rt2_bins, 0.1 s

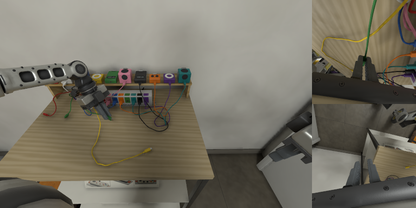R 392 -167 194, 11 14 -98, -78 63 0, 19. L 391 395 75, -4 -42 -91, 100 -6 -1, 8. Base. Head 25 42. Camera 116 35 505, 67 31 -67, 42 -91 0

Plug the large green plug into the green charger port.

0 128 128 128 128 128 128 211 139 126 127 129 127 136 255 128 128 128 128 128
